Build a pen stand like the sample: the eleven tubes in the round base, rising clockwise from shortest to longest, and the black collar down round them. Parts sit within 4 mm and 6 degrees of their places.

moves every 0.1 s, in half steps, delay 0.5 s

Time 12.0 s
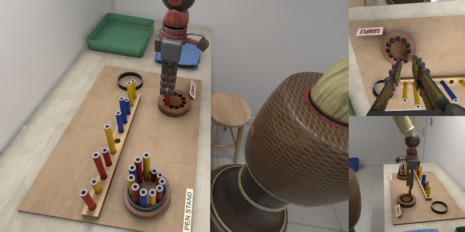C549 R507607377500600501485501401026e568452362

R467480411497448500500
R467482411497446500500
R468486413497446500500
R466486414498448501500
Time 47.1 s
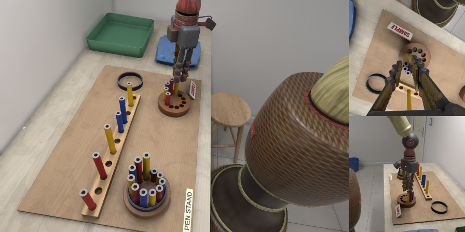C549 R515603391500600500538500407025e575453369

R447498410498488501500
R445498411498486501500
R444498413498486501500
R440500415498486501500
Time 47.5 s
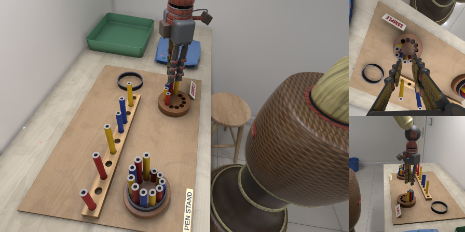C549 R508597380500600500541500409025e576450364

R438502419497488502500
R436506433497490502500
R433506449498492501500
R438508478498494501500
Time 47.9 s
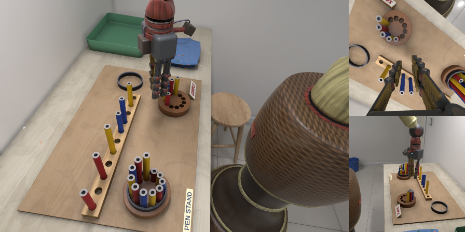C549 R496598362501600501549500413025e569453356

R448506502
R467504519
R482498520
R495498513
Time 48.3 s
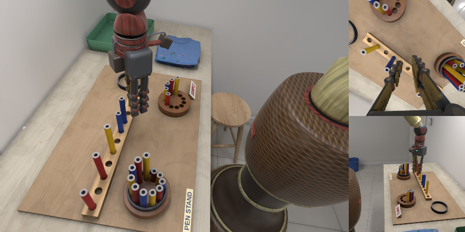C549 R482599346500600500556500417025e561458348

hold
hold
hold
R501514502
